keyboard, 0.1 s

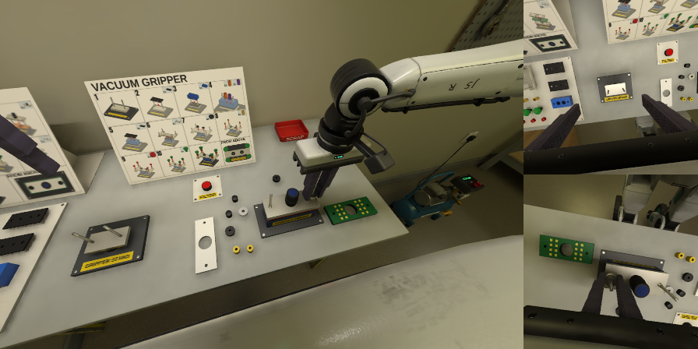R 129 372 241, -1 100 0, -97 -1 -26, 23. L -402 203 164, 0 100 0, 97 0 24, 128. Base. Head -14 51. Camera 1286, 0 78 63, 100 0 0

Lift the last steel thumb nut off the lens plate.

R> q2 x23
